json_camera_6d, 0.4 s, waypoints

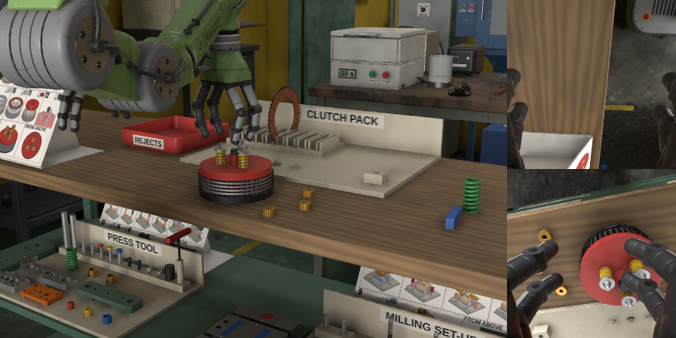R -49 -68 1172, 2 96 28, -73 -18 66, 61, tips 18 -38 147, 18 38 146, -18 38 147, -18 -38 147. L -334 -107 1349, 2 96 27, -55 24 -80, 126, tips 18 74 147, 18 -74 147, -18 -74 147, -18 74 147. Base. Camera 1302, -2 -96 -28
{"right": {"position": [-0.049, -0.068, 1.172], "rotation": [-0.687, 0.218, -0.693, -0.726, -0.178, 0.664], "gripper": 0.061, "thumb": [0.018, -0.038, 0.147], "index": [0.018, 0.038, 0.146], "middle": [-0.018, 0.038, 0.147], "ring": [-0.018, -0.038, 0.147]}, "left": {"position": [-0.334, -0.107, 1.349], "rotation": [0.835, 0.135, -0.533, -0.550, 0.239, -0.801], "gripper": 0.126, "thumb": [0.018, 0.074, 0.147], "index": [0.018, -0.074, 0.147], "middle": [-0.018, -0.074, 0.147], "ring": [-0.018, 0.074, 0.147]}, "base": [0.000, 0.000, 0.000]}

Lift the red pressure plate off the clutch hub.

{"right": {"position": [-0.093, -0.067, 1.176], "rotation": [-0.561, 0.236, -0.794, -0.828, -0.144, 0.542], "gripper": 0.060, "thumb": [0.018, -0.038, 0.146], "index": [0.018, 0.039, 0.146], "middle": [-0.018, 0.038, 0.146], "ring": [-0.018, -0.038, 0.147]}, "left": {"position": [-0.334, -0.107, 1.349], "rotation": [0.835, 0.135, -0.533, -0.549, 0.240, -0.800], "gripper": 0.126, "thumb": [0.018, 0.074, 0.147], "index": [0.018, -0.074, 0.147], "middle": [-0.018, -0.074, 0.147], "ring": [-0.018, 0.074, 0.147]}, "base": [0.000, 0.000, 0.000]}
